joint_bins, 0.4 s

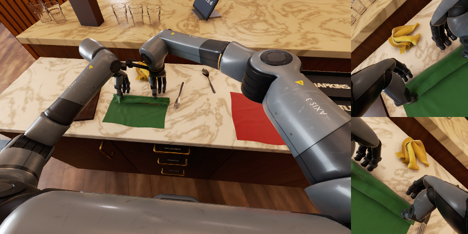R joints 88 13 -82 50 -99 72 -124, 577 135 46, -37 0 -93, 93 2 -37, 41, tips 17 18 124, 26 76 125, 6 76 124, -15 76 121. L joints 26 47 -19 105 47 -95 32, 565 288 46, -35 -1 -94, -94 0 35, 42, tips 17 -17 124, 26 -76 125, 6 -76 124, -15 -76 121. Torso joints 706. Base. Head 5 56. Camera 121 6 529, 56 5 -83, 8 -100 0

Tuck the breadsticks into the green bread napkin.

123 122 128 116 132 129 121 109 128 128 128 128 128 128 128 128 128 128 128 128 129 125 124 120 129 128 126 112 128 128 128 128 128 128 128 128 128 128 128 128 128 128 128 128 128 128
